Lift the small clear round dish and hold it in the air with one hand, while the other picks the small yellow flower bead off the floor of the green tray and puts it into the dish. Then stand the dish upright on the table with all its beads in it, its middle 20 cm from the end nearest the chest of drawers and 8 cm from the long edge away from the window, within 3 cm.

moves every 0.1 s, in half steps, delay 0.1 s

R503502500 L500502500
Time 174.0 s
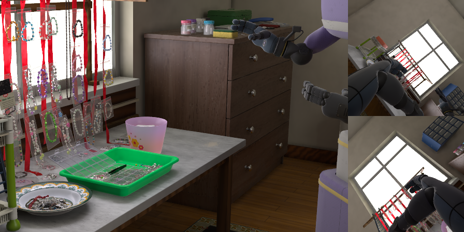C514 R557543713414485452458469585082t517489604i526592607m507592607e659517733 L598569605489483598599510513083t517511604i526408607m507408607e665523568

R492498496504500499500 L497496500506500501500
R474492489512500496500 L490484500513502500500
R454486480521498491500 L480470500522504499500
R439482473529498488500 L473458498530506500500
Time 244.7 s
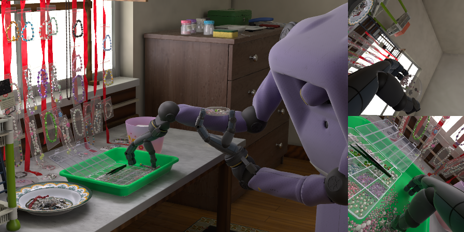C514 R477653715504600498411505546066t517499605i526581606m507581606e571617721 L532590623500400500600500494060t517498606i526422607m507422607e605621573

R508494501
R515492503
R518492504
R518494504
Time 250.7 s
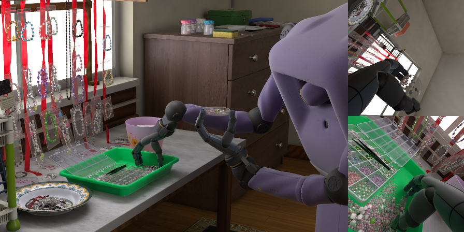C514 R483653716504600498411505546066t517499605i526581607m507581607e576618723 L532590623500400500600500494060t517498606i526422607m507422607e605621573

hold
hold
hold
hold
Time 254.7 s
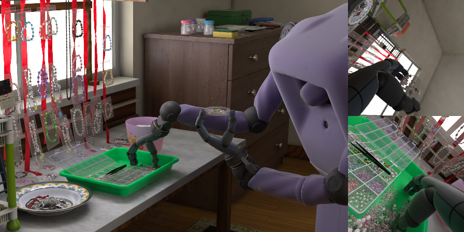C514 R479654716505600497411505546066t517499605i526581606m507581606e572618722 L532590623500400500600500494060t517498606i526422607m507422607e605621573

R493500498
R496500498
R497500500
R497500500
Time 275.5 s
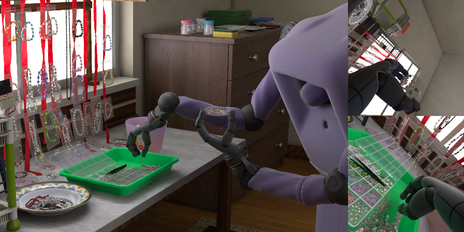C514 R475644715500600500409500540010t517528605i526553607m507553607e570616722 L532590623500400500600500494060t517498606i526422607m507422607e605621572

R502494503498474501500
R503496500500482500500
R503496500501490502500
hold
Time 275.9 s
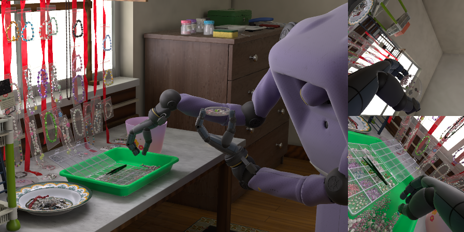C514 R475643716500600500403500524010t517528605i526553607m507553607e571614728 L532590623500400500600500494060t517498606i526422607m507422607e605621572

R500500500500500500500
hold
R502500499
hold
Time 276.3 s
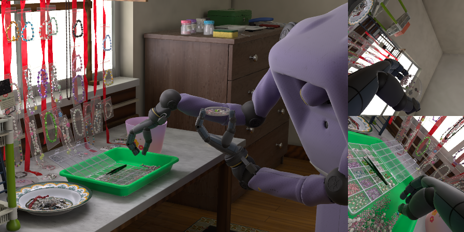C514 R475643716500600500403500523010t517528605i526553607m507553607e571614728 L532590623500400500600500494060t517498606i526422607m507422607e605621572

hold
hold
hold
hold
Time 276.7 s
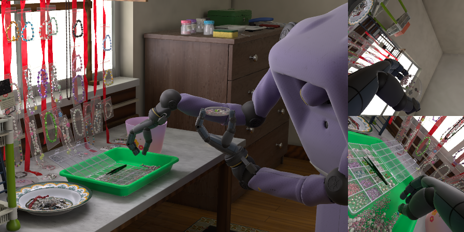C514 R475643716500600500403500524010t517528605i526553607m507553607e571614728 L532590623500400500600500494060t517498606i526422607m507422607e605621573

hold
hold
hold
hold
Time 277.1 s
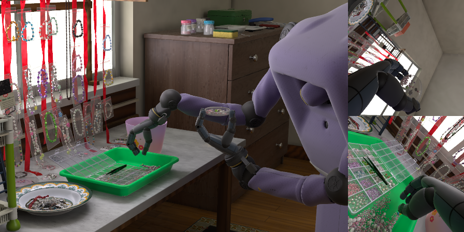C514 R475643716500600500403500524010t517528605i526553607m507553607e571614728 L532590623500400500600500494060t517498606i526422607m507422607e605621573

hold
hold
hold
hold
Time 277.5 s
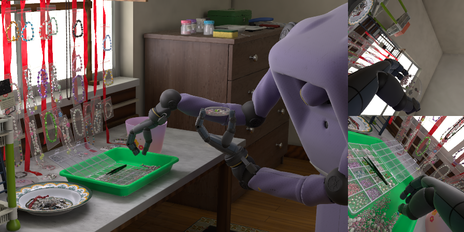C514 R475643716500600500403500524010t517528605i526553607m507553607e571614728 L532590623500400500600500494060t517498606i526422607m507422607e605621573

hold
hold
hold
hold
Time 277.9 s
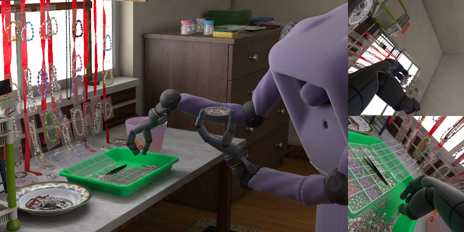C514 R475643716500600500403500524010t517528605i526553607m507553607e571614728 L532590623500400500600500494060t517498606i526422607m507422607e605621572

hold
hold
hold
hold
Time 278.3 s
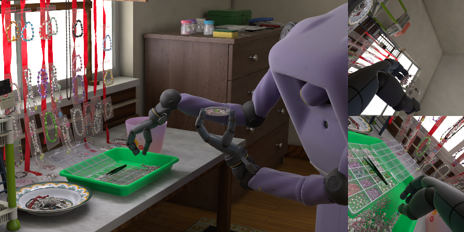C514 R475643716500600500403500524010t517528605i526553607m507553607e571614728 L532590623500400500600500494060t517498606i526422607m507422607e605621572

hold
hold
hold
hold
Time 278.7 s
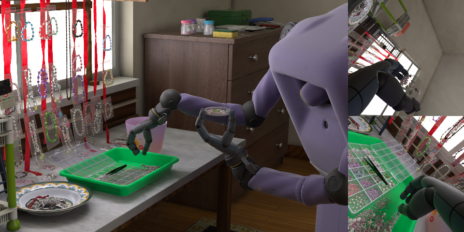C514 R475643716500600500403500524010t517528605i526553607m507553607e571614728 L532590623500400500600500494060t517498606i526422607m507422607e605621573

hold
hold
hold
hold
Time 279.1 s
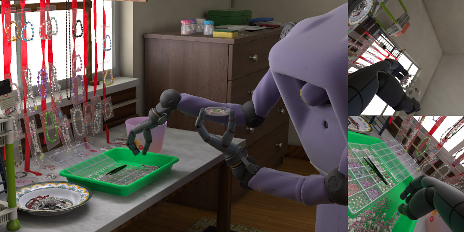C514 R475643716500600500403500524010t517528605i526553607m507553607e571614728 L532590623500400500600500494060t517498606i526422607m507422607e605621572

hold
hold
hold
hold
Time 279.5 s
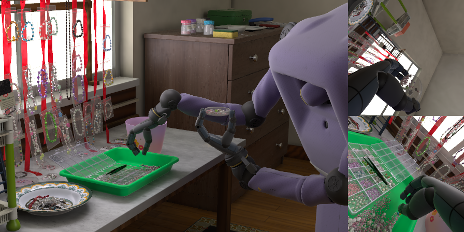C514 R475643716500600500403500524010t517528605i526553607m507553607e571614728 L532590623500400500600500494060t517498606i526422607m507422607e605621572

hold
hold
hold
hold
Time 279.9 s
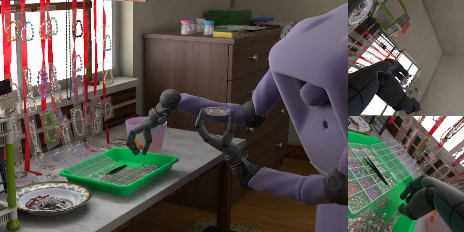C514 R475643716500600500403500524010t517528605i526553607m507553607e571614728 L532590623500400500600500494060t517498606i526422607m507422607e605621573

hold
hold
hold
hold
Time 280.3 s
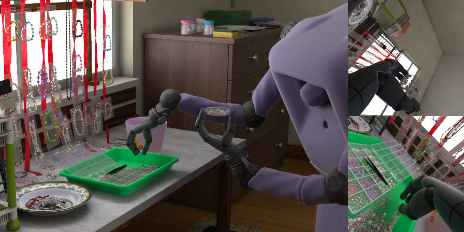C514 R475643716500600500403500524010t517528605i526553607m507553607e571614728 L532590623500400500600500494060t517498606i526422607m507422607e605621572

hold
hold
hold
hold
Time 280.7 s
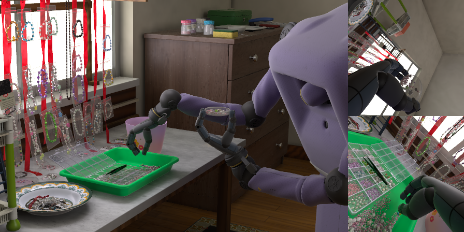C514 R475643716500600500403500524010t517528605i526553607m507553607e571614728 L532590623500400500600500494060t517498606i526422607m507422607e605621572

hold
hold
hold
hold
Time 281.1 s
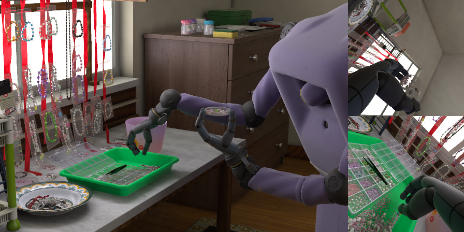C514 R475643716500600500403500524010t517528605i526553607m507553607e571614728 L532590623500400500600500494060t517498606i526422607m507422607e605621573

hold
hold
hold
hold
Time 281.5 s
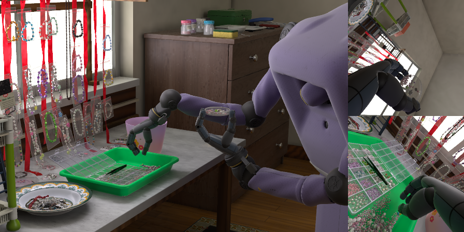C514 R475643716500600500403500524010t517528605i526553607m507553607e571614728 L532590623500400500600500494060t517498606i526422607m507422607e605621573

hold
hold
hold
hold
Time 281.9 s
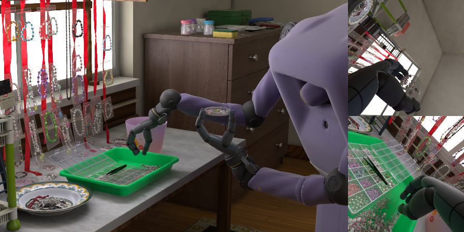C514 R475643716500600500403500524010t517528605i526553607m507553607e571614728 L532590623500400500600500494060t517498606i526422607m507422607e605621572

hold
hold
hold
hold
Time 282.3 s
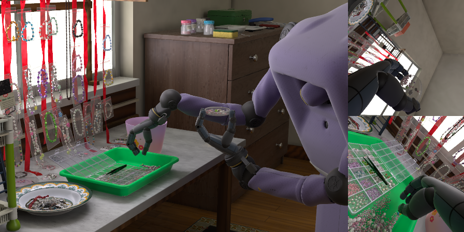C514 R475643716500600500403500524010t517528605i526553607m507553607e571614728 L532590623500400500600500494060t517498606i526422607m507422607e605621573

hold
hold
hold
hold
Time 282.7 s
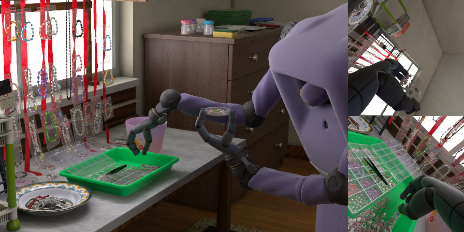C514 R475643716500600500403500524010t517528605i526553607m507553607e571614728 L532590623500400500600500494060t517498606i526422607m507422607e605621573

hold
hold
hold
hold
